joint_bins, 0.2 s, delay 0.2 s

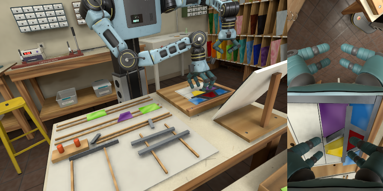R joints 27 -7 -50 82 8 -101 65, 436 47 888, 16 -4 -99, 96 -24 16, 57, tips 19 -36 119, 19 37 119, -19 37 119, -19 -37 119. L joints 107 77 -124 118 -95 73 -109, 396 332 979, 0 0 -100, -86 -51 0, 20, tips 19 18 109, 19 -18 109, -19 -18 109, -19 18 109. Torso joints 795. Base. Camera 818 -554 1211, -74 52 -43, 62 77 -13

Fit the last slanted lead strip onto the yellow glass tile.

129 130 129 136 131 121 123 83 128 137 120 128 119 120 128 118 121 128 137 120 128 128 128 128 128 128 128 45 128 128 128 128 128 128 128 128 128 128 128 128 128 128 128 128
